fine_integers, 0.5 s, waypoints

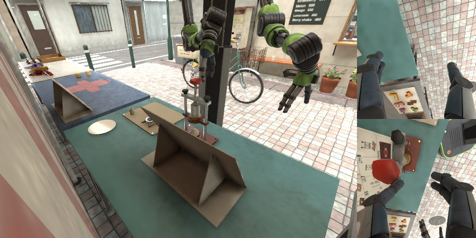R 597 -48 1126, 0 0 -100, -95 32 0, 55, tips 0 -35 145, 12 38 147, -12 38 146. L 659 326 1032, 0 0 -100, -58 82 0, 126, tips 0 75 145, 12 -74 147, -12 -74 147. Base. Camera 1359 -36 1358, -84 -16 -52, -17 98 -4
59674,-4837,112596,-18361,25476,-42,5525,0,-3467,14535,1152,3775,14665,-1152,3762,14648,65947,32582,103157,9494,-29911,49,12610,0,7516,14544,1151,-7408,14654,-1152,-7408,14653,0,0,0

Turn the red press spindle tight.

61037,-11775,112441,-19493,24703,32,5993,0,-3869,14533,1151,3742,14668,-1152,3744,14649,66104,32469,103106,9496,-29907,24,12610,0,7519,14543,1152,-7410,14652,-1152,-7410,14652,9,12,0
